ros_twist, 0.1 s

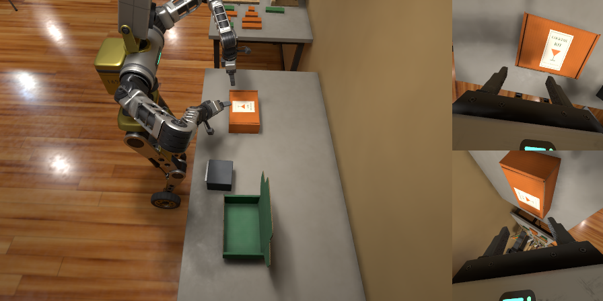R 370 -65 195, 51 68 -53, -71 -1 -70, 80. L 417 137 200, 14 0 -99, 2 -100 0, 80. Base. Camera 402 -887 1117, 0 54 -84, 100 3 1

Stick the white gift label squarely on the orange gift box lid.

finished: true
